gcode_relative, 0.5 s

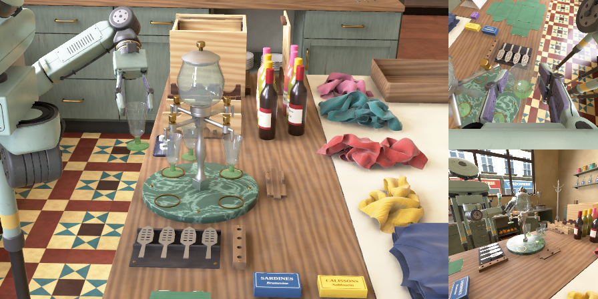R 412 283 275, 19 -72 -67, -97 -25 0, 57. Base. Camera 642 -1247 858, 0 91 -42, 100 1 2

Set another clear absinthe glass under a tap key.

G91 G1 X0.0 Y0.0 Z0.0 A0.0 B0.0 C0.0 S52.5
M100 (base) 5.4 -77.5 0.0
